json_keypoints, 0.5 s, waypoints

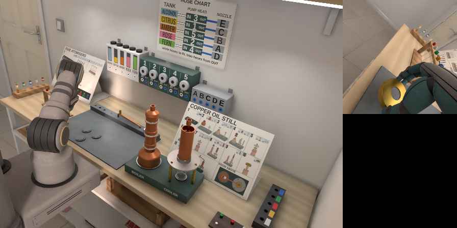R 372 445 812, 1 0 -100, 18 98 0, 53, tips 13 6 105, 20 71 105, 6 71 105. Base. Camera -289 -685 1590, 73 48 -49, 59 -80 9
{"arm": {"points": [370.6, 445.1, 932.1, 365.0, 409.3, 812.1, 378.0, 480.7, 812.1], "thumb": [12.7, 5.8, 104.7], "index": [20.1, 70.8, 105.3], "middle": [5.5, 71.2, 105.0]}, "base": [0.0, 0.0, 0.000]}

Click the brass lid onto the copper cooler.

{"arm": {"points": [476.8, 297.0, 1033.2, 462.1, 271.2, 913.3, 492.1, 321.0, 913.0], "thumb": [13.7, 25.5, 102.7], "index": [19.0, 60.4, 104.3], "middle": [5.6, 61.8, 103.3]}, "base": [0.0, -0.3, 0.000]}
